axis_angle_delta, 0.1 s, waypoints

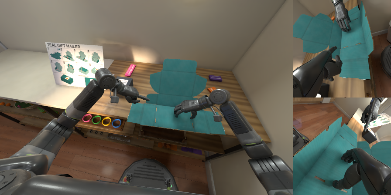R 414 -181 816, 1 1 -100, 7 100 1, 73, tips 16 1 124, 21 89 125, 4 89 125, -12 91 121, -27 92 108. L 423 132 886, -4 10 -99, -43 90 10, 0, tips 26 -83 88, 27 -144 97, 5 -36 68, -9 -31 64, -15 -30 91. Base. Head 6 48. Camera 91 9 1366, 63 7 -77, 10 -99 0

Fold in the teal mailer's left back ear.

right position: -0.2 -0.2 -1.2; rotation: 0.06 0.97 0.24 0.6; gripper: 7.1; thumb: 0.0 0.3 0.0; index: 0.0 0.1 0.0; middle: 0.0 0.0 0.0; ring: 0.0 0.0 0.0; little: 0.0 0.2 0.0
left position: 4.9 4.1 -3.0; rotation: 0.38 0.16 -0.91 11.8; thumb: 0.1 0.0 0.0; index: 0.0 0.0 0.0; middle: 0.0 -0.4 -0.4; ring: -0.1 -0.4 -0.4; little: 0.2 0.1 -0.5
base: 0.1 0.0 0.0
head: -0.5 -0.1
